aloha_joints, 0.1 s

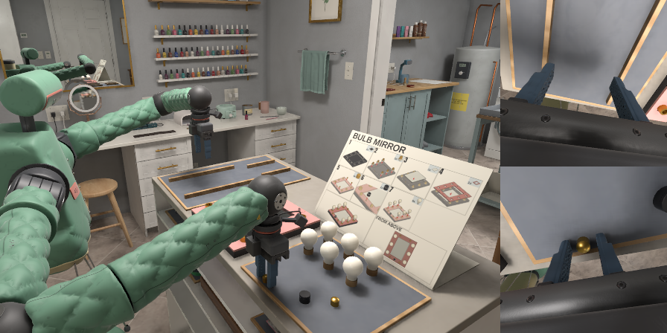R joints -27 91 38 111 94 -99 12, 589 -637 20, 0 0 -100, 17 -99 0, 35. L joints 102 32 -80 116 -73 100 -83, 610 7 133, 0 0 -100, 18 -98 0, 78. Torso joints 489. Base. Camera 308 -1269 552, 34 87 -35, 93 -37 -2
[1.788, 0.560, -1.395, 2.027, -1.280, 1.740, -1.454, 0.71, -0.475, 1.586, 0.655, 1.942, 1.643, -1.727, 0.211, 0.32, 0.489, 0.000, 0.000, 0.000]

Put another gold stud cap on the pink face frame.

[1.788, 0.560, -1.395, 2.027, -1.281, 1.740, -1.454, 0.71, -0.474, 1.584, 0.655, 1.942, 1.643, -1.729, 0.211, 0.08, 0.489, 0.000, 0.000, 0.000]
